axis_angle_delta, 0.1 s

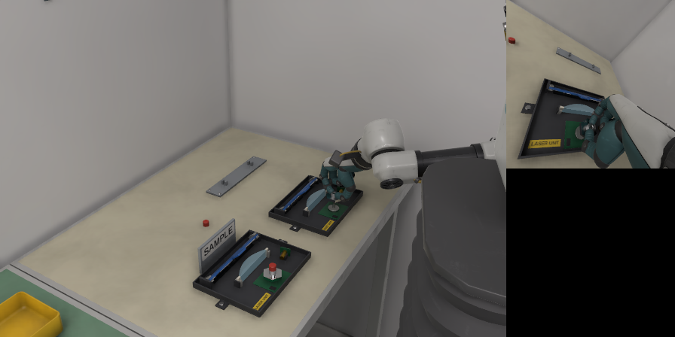R 300 -423 838, 4 -3 -100, 71 -70 5, 2, tips 18 34 106, 19 58 108, 6 45 63, -10 43 56, -22 42 51. Base. Camera 217 608 1477, 23 -85 -48, -97 -25 -1

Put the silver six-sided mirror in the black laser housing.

position: 0.0 0.0 -0.1; rotation: -0.38 -0.74 -0.56 0.8; gripper: 0.0; thumb: 0.0 0.4 -0.2; index: 0.1 -0.6 -0.3; middle: 0.0 0.0 0.0; ring: 0.0 0.0 0.0; little: 0.1 0.0 0.0
base: 0.0 0.0 0.0
